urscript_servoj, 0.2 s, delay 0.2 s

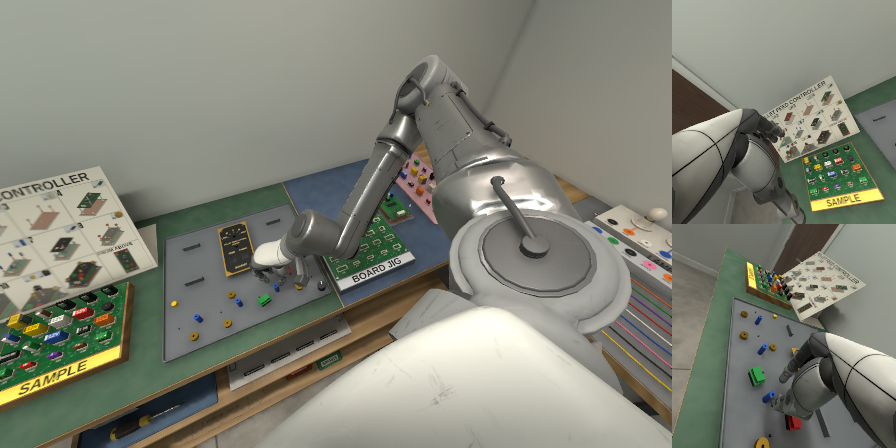R joints 79 62 -125 134 -6 -43 100, 460 -123 63, 3 3 -100, 75 66 4, 10, tips 15 32 135, 17 69 136, 7 47 80, -10 44 71. L joints 52 74 -16 126 73 -100 54, 580 346 417, 0 0 -100, -100 0 0, 104, tips 9 10 133, 25 -112 135, 6 -113 135, -11 -113 131. Torso joints 820. Base. Head -39 48. Camera 116 -49 636, 51 -42 -75, -63 -77 0
servoj([1.3850, 1.0749, -2.1814, 2.3365, -0.1090, -0.7495, 1.7468]) # right
rq_move(230) # right
set_thumb([0.015, 0.032, 0.135]) # right
set_index([0.017, 0.069, 0.136]) # right
set_middle([0.007, 0.047, 0.080]) # right
set_ring([-0.010, 0.044, 0.071]) # right
servoj([0.9119, 1.2829, -0.2811, 2.2043, 1.2823, -1.7411, 0.9410]) # left
rq_move(0) # left
set_thumb([0.009, 0.010, 0.133]) # left
set_index([0.025, -0.112, 0.135]) # left
set_middle([0.006, -0.113, 0.135]) # left
set_ring([-0.011, -0.113, 0.131]) # left
set_torso([0.820])
set_base([0.000, 0.000, 0.0000])
set_head([-0.6860, 0.8436])

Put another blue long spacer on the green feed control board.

servoj([1.3728, 1.0690, -2.1827, 2.3211, -0.1236, -0.7443, 1.7542]) # right
rq_move(231) # right
set_thumb([0.015, 0.031, 0.135]) # right
set_index([0.017, 0.070, 0.136]) # right
set_ring([-0.011, 0.043, 0.071]) # right
servoj([0.9083, 1.2826, -0.2813, 2.2060, 1.2797, -1.7391, 0.9415]) # left
set_torso([0.821])
set_base([0.000, 0.000, -0.0004])
set_head([-0.6842, 0.8436])
